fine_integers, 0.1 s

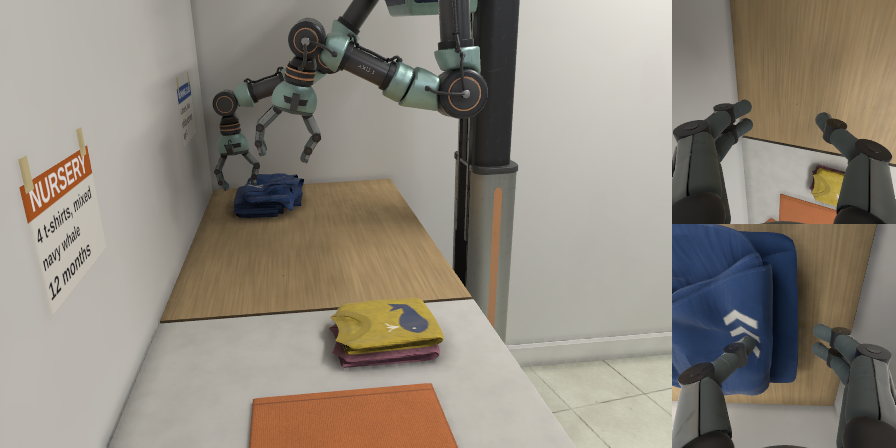R 541 -246 79, -7 0 -100, 100 0 -7, 64, tips 0 -41 145, 12 40 146, -12 40 147. L 397 220 264, 26 -14 -96, -97 1 -26, 71, tips 0 45 146, 12 -43 146, -12 -44 147. Base. Camera 383 1406 518, -7 -94 -33, -100 9 -4
54068,-24562,7852,-21862,-21925,738,6385,0,-4117,14541,1151,3976,14649,-1151,3980,14683,39746,21983,26410,-21098,21660,-4306,7101,0,4467,14567,1152,-4325,14644,-1151,-4363,14656,0,0,0

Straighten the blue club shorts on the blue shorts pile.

54036,-24561,8101,-21864,-21926,735,6956,0,-4362,14541,1151,4222,14649,-1152,4226,14682,39738,21971,26414,-21099,21659,-4312,7149,0,4517,14567,1151,-4361,14645,-1151,-4362,14657,3,-5,0
